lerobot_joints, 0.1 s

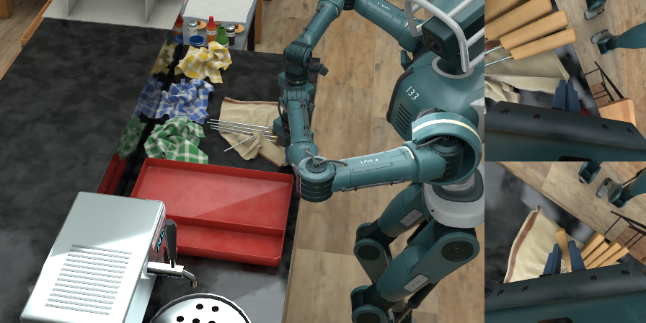R joints 104 37 -106 110 98 -79 25, 420 -131 40, 0 0 -100, -71 71 0, 17. L joints 87 26 -90 106 87 -90 131, 411 54 22, 0 0 -100, -77 63 0, 3. Torso joints 418. Base. Camera 341 1548 1359, 10 -73 -67, -99 -15 1
{"right_j1.pos": 104.1, "right_j2.pos": 37.5, "right_j3.pos": -106.1, "right_j4.pos": 110.0, "right_j5.pos": 98.1, "right_j6.pos": -79.2, "right_j7.pos": 25.1, "right_grip.pos": 15, "left_j1.pos": 87.5, "left_j2.pos": 25.7, "left_j3.pos": -89.5, "left_j4.pos": 105.7, "left_j5.pos": 87.3, "left_j6.pos": -90.1, "left_j7.pos": 130.6, "left_grip.pos": 2, "t1.pos": 418.2, "forward.pos": 0.0, "left.pos": 0.0, "turn_left.pos": 0.0}

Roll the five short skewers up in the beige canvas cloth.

{"right_j1.pos": 104.0, "right_j2.pos": 37.4, "right_j3.pos": -106.0, "right_j4.pos": 110.4, "right_j5.pos": 97.8, "right_j6.pos": -78.8, "right_j7.pos": 26.2, "right_grip.pos": 8, "left_j1.pos": 87.3, "left_j2.pos": 26.1, "left_j3.pos": -89.7, "left_j4.pos": 106.0, "left_j5.pos": 87.2, "left_j6.pos": -90.1, "left_j7.pos": 128.4, "left_grip.pos": 3, "t1.pos": 418.2, "forward.pos": 0.0, "left.pos": -0.1, "turn_left.pos": 0.0}
